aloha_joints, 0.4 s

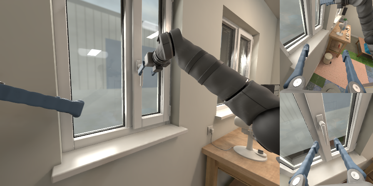R joints 117 6 -61 56 -144 78 9, 732 46 1544, 89 37 -27, 39 -92 0, 56. L joints 98 56 -15 130 -123 123 3, 358 219 1438, 77 -51 -38, -54 -84 3, 124. Camera 111 10 1492, 99 11 -9, 11 -99 0
[1.704, 0.985, -0.264, 2.261, -2.147, 2.151, 0.057, 1.00, 2.039, 0.100, -1.062, 0.983, -2.517, 1.366, 0.152, 0.45]

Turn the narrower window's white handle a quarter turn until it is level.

[1.704, 0.986, -0.264, 2.261, -2.147, 2.151, 0.056, 1.00, 2.003, -0.012, -1.049, 0.775, -2.503, 1.232, 0.107, 0.45]
